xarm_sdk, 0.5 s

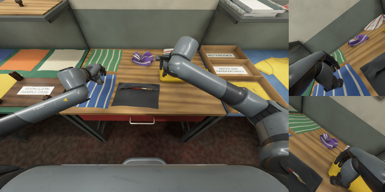R 580 -105 891, 0 10 -100, 100 2 0, 38, tips 17 20 123, 26 74 125, 6 75 124, -15 74 121. L 564 237 856, 28 -6 -96, -96 2 -29, 30, tips 17 -24 123, 26 -70 124, 6 -71 124, -15 -71 121. Base. Head 0 55. Camera 122 0 1305, 57 0 -82, 0 -100 0
right.set_servo_cartesian([579.7, -104.9, 891.0, 179.8, -5.6, 91.4])
right.set_gripper_position(333)
right.move_thumb(16.8, 20.2, 123.3)
right.move_index(26.0, 73.9, 124.7)
right.move_middle(5.6, 74.7, 124.4)
right.move_ring(-15.0, 73.9, 121.0)
left.set_servo_cartesian([563.9, 236.7, 855.9, -163.4, -3.1, -92.3])
left.set_gripper_position(268)
left.move_thumb(16.8, -23.8, 123.3)
left.move_index(25.6, -70.2, 124.4)
left.move_middle(5.6, -70.8, 124.3)
left.move_ring(-14.7, -70.5, 121.0)
base.move(0.0, 0.0, 0.0)
head.move(-0.1, 55.0)

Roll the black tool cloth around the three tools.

right.set_servo_cartesian([570.7, -91.9, 873.6, 179.9, -3.2, 94.9])
right.set_gripper_position(228)
right.move_thumb(17.0, 26.0, 123.2)
right.move_index(25.7, 66.9, 124.5)
right.move_middle(5.6, 68.1, 124.2)
right.move_ring(-14.7, 66.2, 120.9)
left.set_servo_cartesian([566.7, 202.7, 850.3, -169.4, -1.0, -94.8])
left.set_gripper_position(202)
left.move_thumb(17.3, -28.0, 122.7)
left.move_index(25.6, -66.2, 124.4)
left.move_middle(5.6, -67.7, 124.3)
left.move_ring(-14.6, -66.0, 121.0)
base.move(-0.1, 0.0, 0.0)
